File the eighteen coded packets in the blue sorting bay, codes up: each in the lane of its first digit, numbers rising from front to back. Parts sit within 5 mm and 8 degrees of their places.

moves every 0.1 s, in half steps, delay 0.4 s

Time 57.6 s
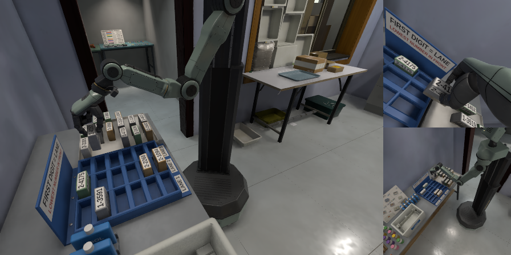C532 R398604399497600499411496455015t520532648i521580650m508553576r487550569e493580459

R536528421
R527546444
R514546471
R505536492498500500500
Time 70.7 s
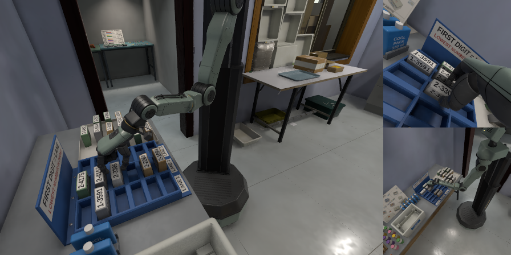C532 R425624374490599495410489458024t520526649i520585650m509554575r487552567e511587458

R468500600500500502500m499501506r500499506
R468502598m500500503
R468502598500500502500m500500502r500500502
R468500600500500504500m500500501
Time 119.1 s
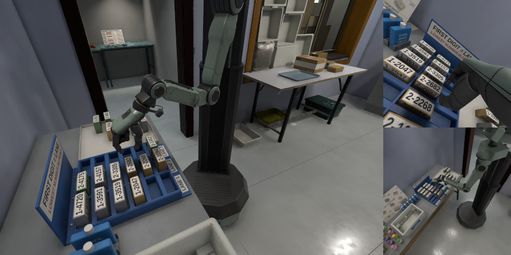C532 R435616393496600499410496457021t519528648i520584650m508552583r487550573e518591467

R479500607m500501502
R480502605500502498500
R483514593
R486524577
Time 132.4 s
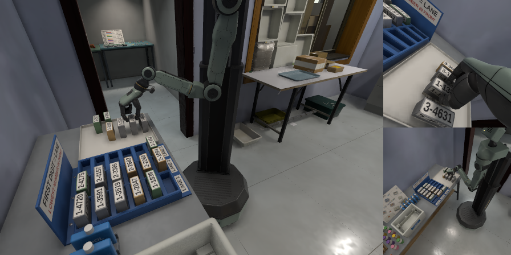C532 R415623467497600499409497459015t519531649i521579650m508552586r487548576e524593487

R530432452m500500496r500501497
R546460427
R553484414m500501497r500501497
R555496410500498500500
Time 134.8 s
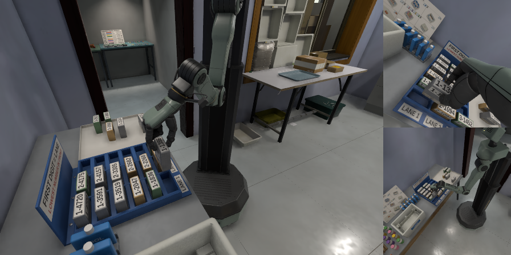C532 R473600371497600500410497457016t520531649i520579650m508554576r486552568e525589458

R498518502
hold
hold
hold
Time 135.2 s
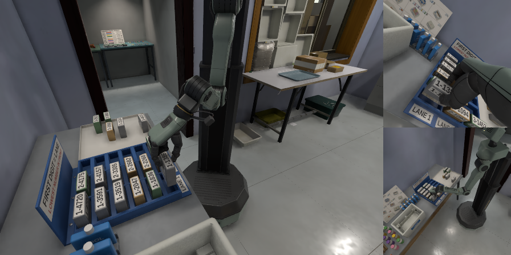C532 R476611367497600500410497457016t520531649i520579650m508554576r486552568e527590458

R498506502500498500500
R498514502502498498500
R498526502
R500536500
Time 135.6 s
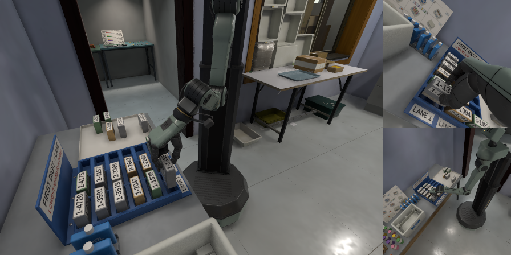C532 R476612367497600499410497456016t520531649i520579650m508554576r486552568e527590460

R500544502
R500544502
R500534500
R500522500
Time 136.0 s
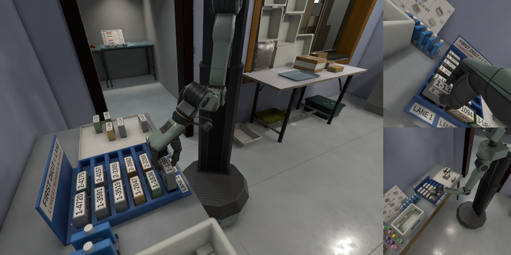C532 R475618367498600500410498456016t520531649i520579650m508554576r486552568e527590461

R500510500
hold
hold
R500502500t502512497i502489497
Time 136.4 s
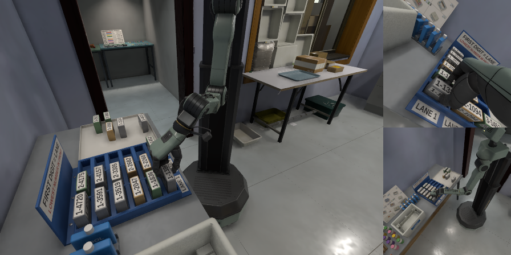C532 R475626367498600500410498456016t520531649i520579650m508554576r486552568e528591463

Rt501504499i501496499
Rt500499500i500501500
hold
Rt500499500
Ri500501500
Rt500497500i499503500
Rt500497500
Rt500498500m500500501r500499501
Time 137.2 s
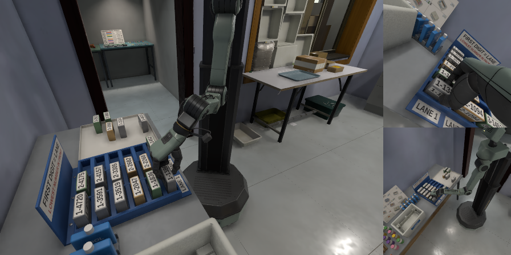C532 R475626367498600500410498456019t520529649i520581650m508554576r486552568e528591464

Ri500501500m500499503r500499503
R500496500i500501500
R500482500
R498464504t500501500
R484448519m500500504r500498503
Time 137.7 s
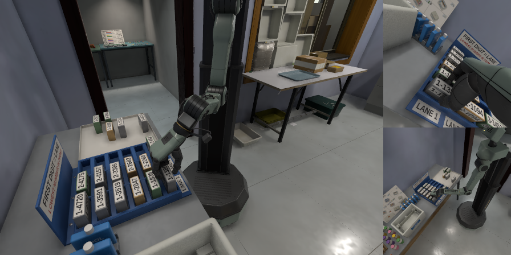C532 R475626367498600500410498456022t519527649i520583650m508553577r486551569e528591464

R469444540m500500507r501498505
R451464562500502500500m500500507r501499506
R438488575m500500506r500499505
R433500581m500500503r500499504
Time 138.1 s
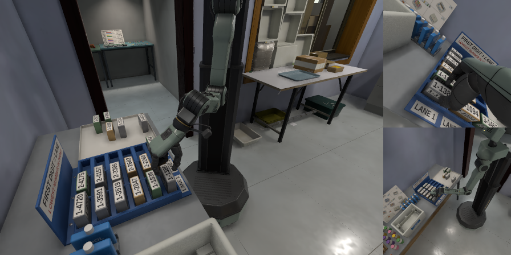C532 R474619369498600500410498456022t520528649i520584650m508552580r486550571e528591463

R433502583500502500500m500500502
R435500581
R435500581502502500500
R435500581
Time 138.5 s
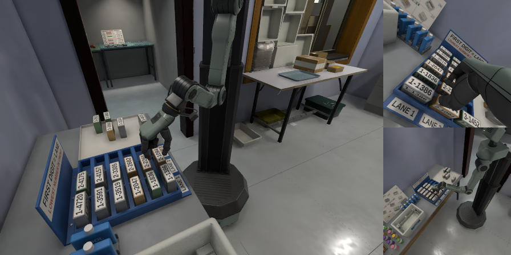C532 R462614384498600499410498456021t520528649i520585650m508552588r486548578e527592471

R433500581502502500500
R433500581500504500500
R435500581
R435500581
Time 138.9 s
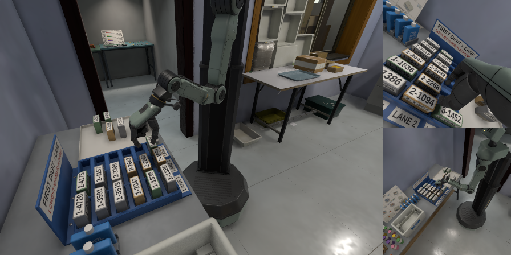C532 R448614403499600500410499457021t520528649i520585650m508552589r487548579e527593477

R435500583502502500500
R435500581
R433500581502502500500
R433500581502504500500
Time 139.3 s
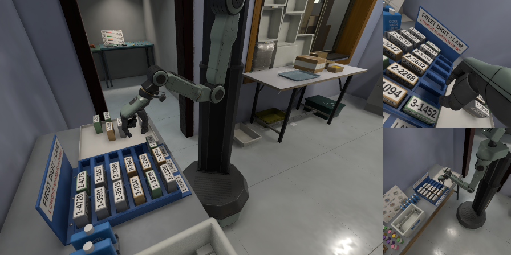C532 R433614421499600499409499458021t520528649i520585650m508552589r487548579e525593480

R435500581
R435500581
R435502581
R442510572500502500500
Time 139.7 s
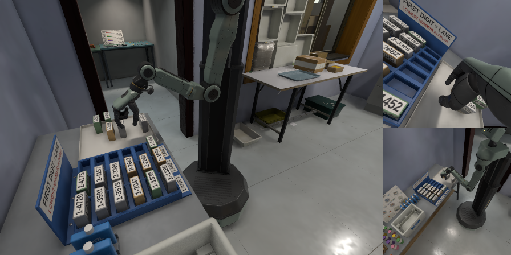C532 R419615439500600500408500460021t520528649i520585650m508552589r487548579e519592481

R453520558
R473526534
R489526513
R498516504
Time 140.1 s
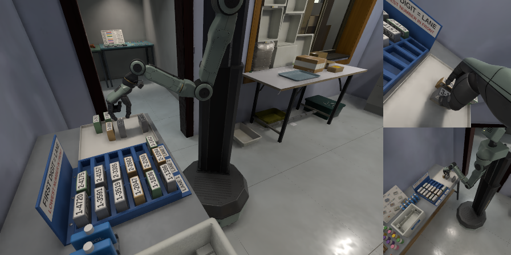C532 R405616456501600499408500460021t520528649i520585650m508552589r487548579e510591484

hold
hold
hold
R500510498
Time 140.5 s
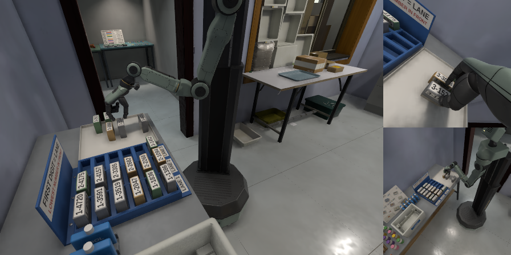C532 R401620461501600499408500461021t520528649i520585650m508552589r487548579e508590485

R502518498502500502500
R502526498
R500530498
R500524500
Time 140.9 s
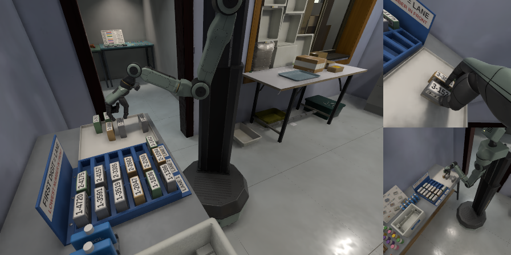C532 R401621461500600500408500461021t520528649i520585650m508552589r487548579e508590485

R500516500
R502510500
hold
R500500500
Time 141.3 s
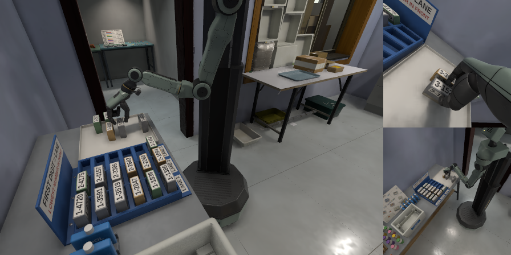C532 R401627461500600501408500461021t520528649i520585650m508552589r487548579e510591485

hold
Rt500501500i500498500
Rt500505500i501495500
hold
Rt500504500i501495500
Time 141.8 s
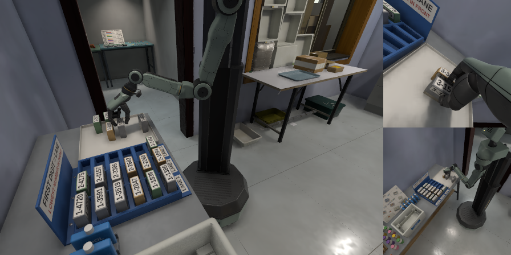C532 R401628461499600500408500461021t520528649i520585650m508552589r487548579e511591485

Rt500502499i500497499
Rt501508498i501491498m500500498r500501498
Rt501514497i502486496m500500496r500500496
Rt501515496i502485496
Rm500500496r500500497
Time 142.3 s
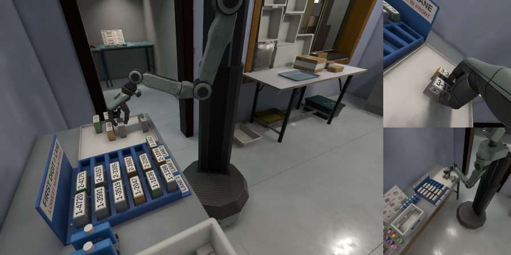C532 R401628461499600500408500461017t520531649i521581650m508552589r487548579e511591485

Rm500500496r500500497
Rm500500496r500500497
Rm500500496r500501497
R500496500m500500496r500501497
R500480500
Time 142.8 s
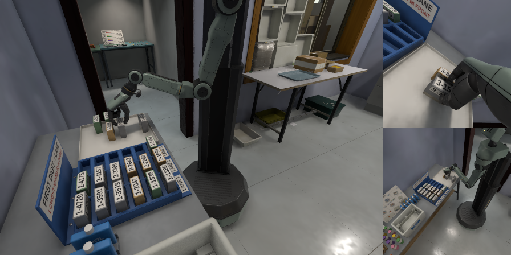C532 R401628461499600500408500461015t520532648i521580650m508552584r487548575e511591485

R500458500m500501497r500501497
R502430498
R505408492
R518412473m500501499r500502499
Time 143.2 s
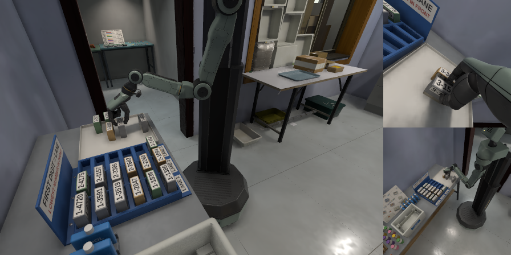C532 R401628461499600500408500461015t520532648i521580650m509552578r487549571e510591485

R538430451500498498500
R554460430
R563486417500496498500
R565498413
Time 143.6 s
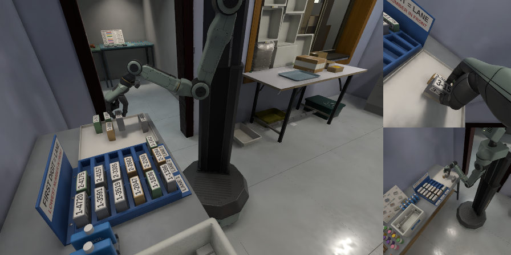C532 R402611460499600500408499461015t520532648i521580650m509553576r487550568e507590484

R565498413498496500500
R565500415498496500500
R563500415
R565502413500496500500
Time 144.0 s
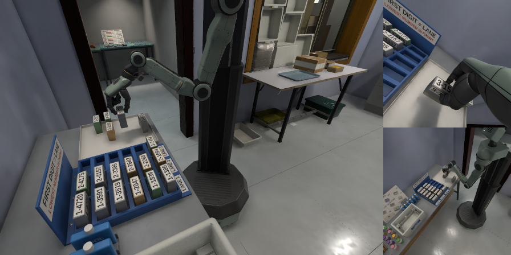C532 R414604444499600501409500459016t520532648i521580650m508554575r487552568e512591480

R563506417
R552524430
R538542449
R522544472
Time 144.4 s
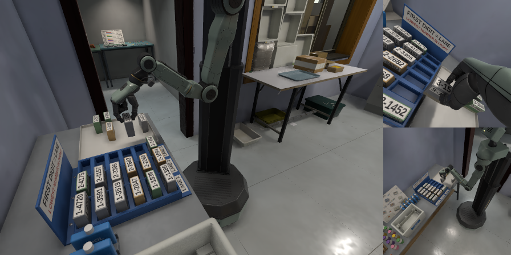C532 R428604425499600500409499458016t520532648i521580650m508554575r487552568e519592477

R507532491
R502516500
R500506502
R500500500
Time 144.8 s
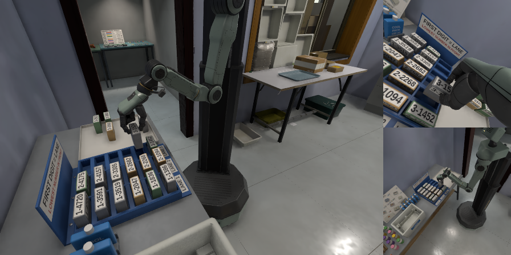C532 R438611411498600501410499456016t520532648i521580650m508554575r487552568e523593477

hold
hold
hold
R500506502
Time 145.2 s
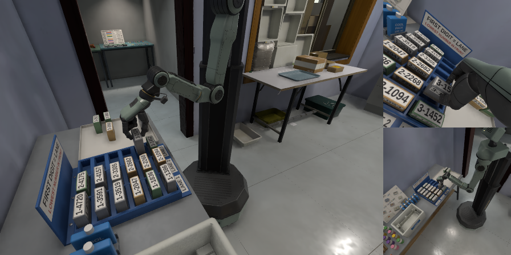C532 R438614410499600500410499456016t520532648i521580650m508554575r487552568e524593478

R500514502500502500500
R500528500
R500538500
R500544500
R500544500
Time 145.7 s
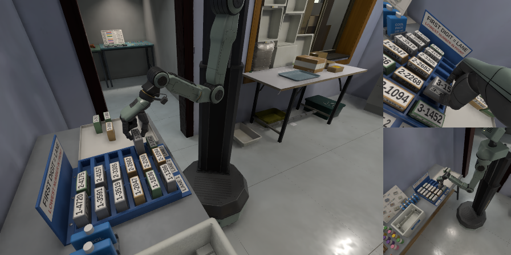C532 R438615410499600500410499457016t520532648i521580650m508554575r487552568e525593478

R502534500
R502522500t502514497
R500512500
hold
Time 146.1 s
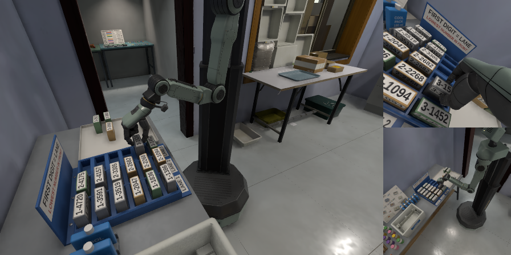C532 R438625410499600500410499457016t520532648i521580650m508554575r487552568e527594480

hold
Rt501511498i501489498
Rt500504499i500496499
Rt500499500i500501500
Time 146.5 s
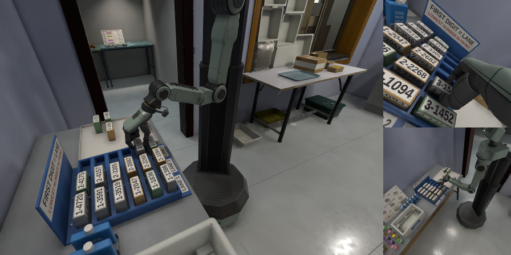C532 R439628410499600500410499457016t520532648i521579650m508554575r487552568e528594481

hold
Ri500501500
Rt500499500i500501500
Rt500498500i500502500
hold
R500496500t500498500
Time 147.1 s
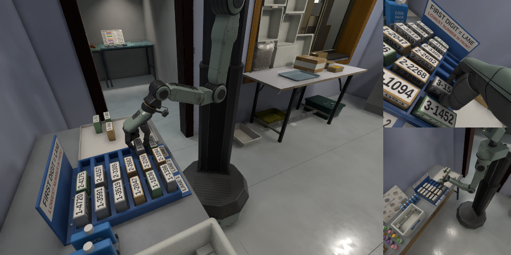C532 R439628410499600500410499457019t520530648i520581650m508554575r487552568e528594481

R500480500t500499500
R500460504
R496444526
R490440551m500499506r500498505
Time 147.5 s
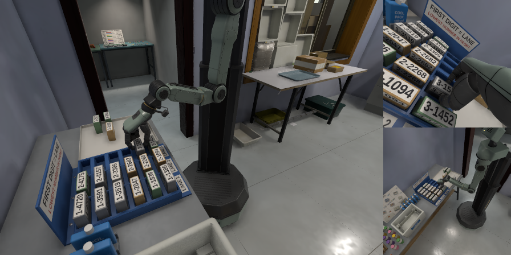C532 R439628410499600500410499457021t519528648i520583650m508554575r487552568e528594481

R486462579498498500500i499501500m500498509r500497508
R482488599m500498509r500497508
R481500609500498502500m499500507r500499506
R481500609m499501505r500500504
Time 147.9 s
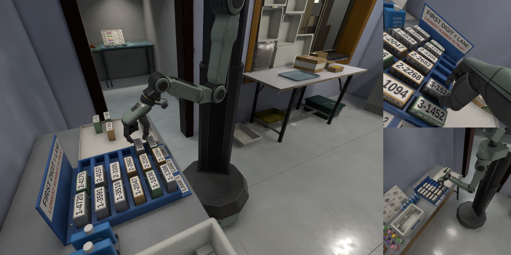C532 R437617416498600500410498457021t519528648i520583650m509554577r487551569e527594481

R481500607500498500500m500500503
R481502609m500500502
R481502609
R480502605502500502500
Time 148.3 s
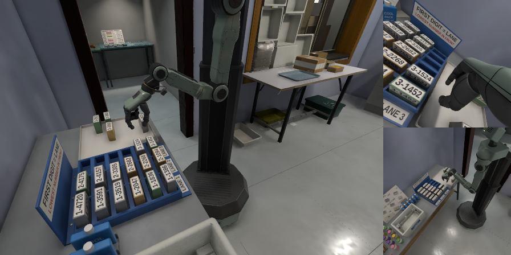C532 R434615439497600498410497456021t519528648i520584650m508552588r487549578e533594486

R482512595502498502500
R486524579r500500501
R490530547
R496528520
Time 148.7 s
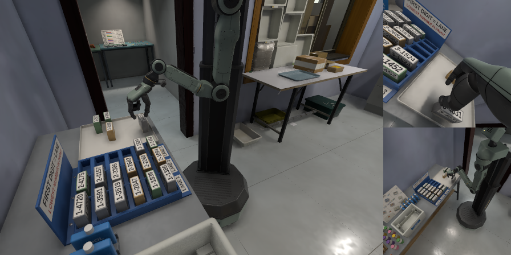C532 R430615463497600497411496455021t519528648i520585650m508552589r487549579e534594487

R500518504
hold
hold
hold
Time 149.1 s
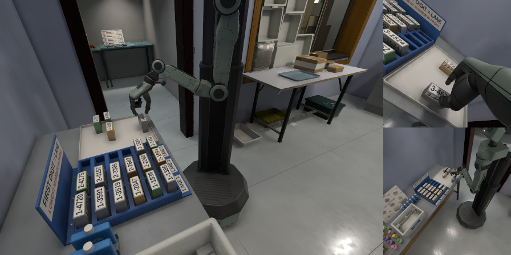C532 R428621474497600498411496454021t519528648i520585650m508552589r487549580e535594487

R500508500
R502518500
R502526498
R500530498
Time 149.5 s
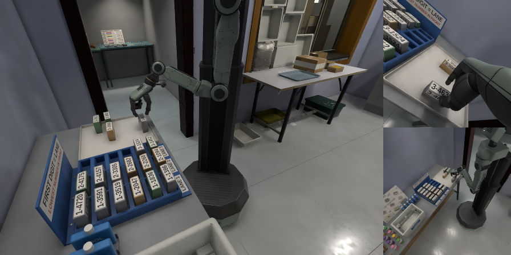C532 R428622474497600498411496454021t519528648i520585650m508552589r487549580e535594487

R500526500
R500518500
R500508500
R500502500500498500500
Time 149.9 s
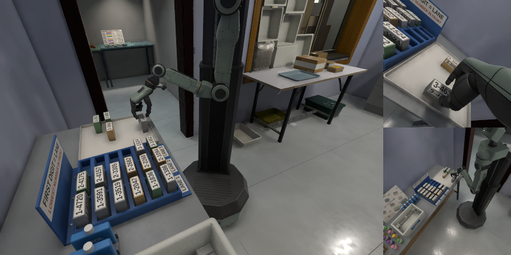C532 R428627474497600498411496454021t519528648i520585650m508552589r487549580e537594487

hold
hold
Rt500501500i500498500
Rt500504500i501495500
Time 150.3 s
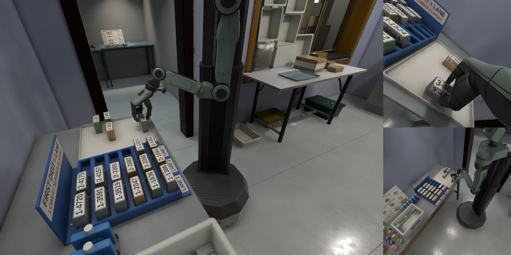C532 R428629474497600498411496454021t519528648i520585650m508552589r487549580e537594487

Ri501495500
R500502500t500503500i501495500
Rt500501500i500497499
Rt501507499i501492498m500500498r500500498
R502500500t501513497i501487496m500500496r500500496
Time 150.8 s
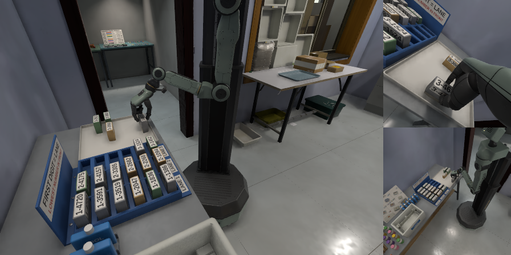C532 R428629474497600498412496453018t519530648i520582650m508552589r487549580e537594487

Rt501515496i502486496
R500500500i502486496m500500496r500500497
Rm500500496r500500497
R500500500m500500496r500500497
Rm500500496r500500497
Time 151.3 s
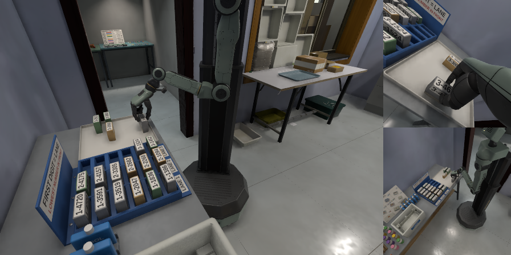C532 R428629474497600498412496453015t520531648i520579650m508552586r487549577e537594487

R500498500m500500496r500501497
R500482500
R500460500m500501497r500501497
R498430500
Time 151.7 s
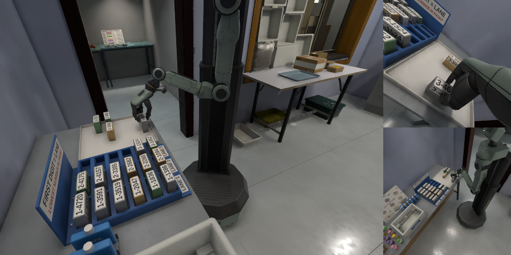C532 R428630474497600498412496453015t519532648i521579650m508552581r487549573e537594487

R496408494m500501498r500501497
R486410471
R476426444
R466458421500502498500
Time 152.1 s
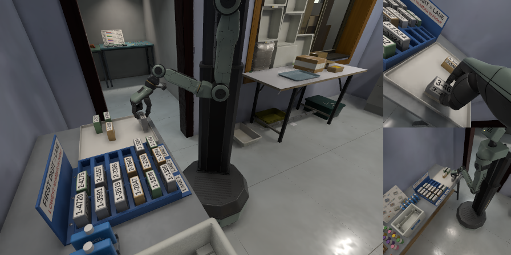C532 R428621474497600498412496453016t519532648i520579650m508553577r487550569e535594487

R459484408
R456496402
R456498402
R458500402
